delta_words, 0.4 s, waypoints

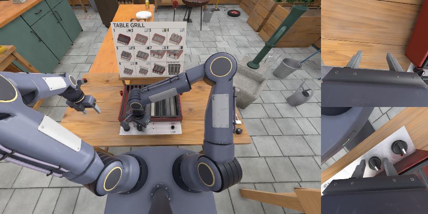R -115 595 236, -8 98 -15, -88 0 48, 50. L -385 553 314, 0 100 0, 100 0 2, 68. Base. Camera 1504, 0 85 53, 100 0 0

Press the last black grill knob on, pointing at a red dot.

R right 22 up 55 cw 1 L right 0 tipaway 0 B500500500
